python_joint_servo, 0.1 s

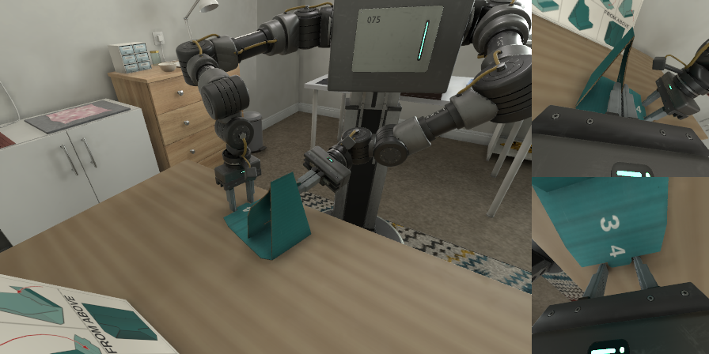R joints 78 48 -90 93 -81 -9 81, 513 -367 812, 1 0 -100, 80 -60 1, 47. L joints 78 -8 -127 88 26 -56 -71, 551 -215 897, 73 -64 -24, -58 -76 29, 1. Torso joints 706. Camera 1060 -144 1253, -82 -23 -53, -24 97 -4
right.servo_j([1.356, 0.833, -1.577, 1.627, -1.410, -0.158, 1.421])
right.gripper.move(0.047)
left.servo_j([1.359, -0.145, -2.223, 1.533, 0.461, -0.976, -1.235])
left.gripper.move(0.001)
torso.move(0.706)

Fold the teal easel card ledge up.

right.servo_j([1.354, 0.833, -1.578, 1.623, -1.407, -0.158, 1.416])
left.servo_j([1.353, -0.142, -2.215, 1.530, 0.437, -0.971, -1.228])
left.gripper.move(0.000)
